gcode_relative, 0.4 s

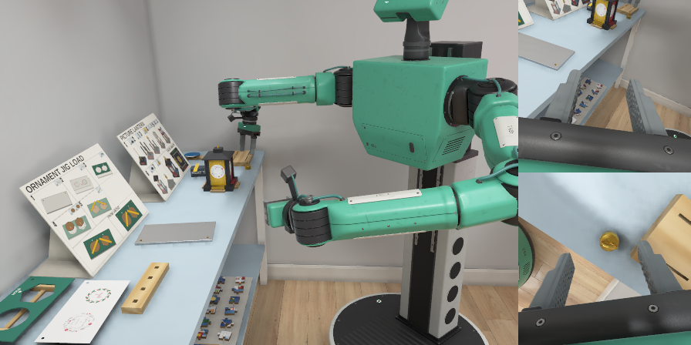R 172 -773 90, 17 1 -98, 6 -100 0, 65. L 609 61 231, -30 -93 -20, -95 31 1, 47. Base. Camera 1156 822 637, -52 -79 -33, -83 56 -5

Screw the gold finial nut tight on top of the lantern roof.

T1 G91 G1 X0.2 Y-0.1 Z-5.8
